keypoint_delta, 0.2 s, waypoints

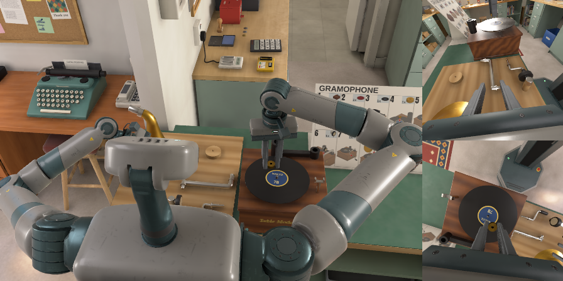R 133 898 890, -1 100 1, -100 -1 -5, 25. L -188 994 984, 76 64 -11, -15 0 -99, 42. Base. Camera 1940, -4 66 75, 100 6 0

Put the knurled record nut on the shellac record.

R520519486494500500505500496 L500500500 B500500500
